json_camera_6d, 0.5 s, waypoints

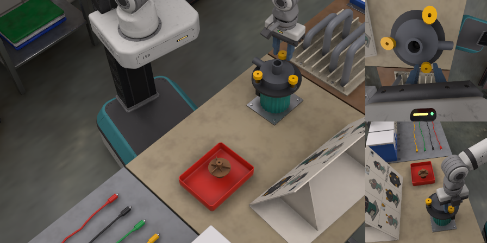R 306 -209 1661, 9 62 78, -77 -45 44, 35. Camera 1368, -9 -62 -78
{"arm": {"position": [0.306, -0.209, 1.661], "rotation": [-0.626, 0.647, -0.436, -0.775, -0.449, 0.445], "gripper": 0.035}}

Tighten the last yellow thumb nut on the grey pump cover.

{"arm": {"position": [0.306, -0.209, 1.661], "rotation": [0.514, 0.644, -0.567, -0.853, 0.455, -0.257], "gripper": 0.035}}
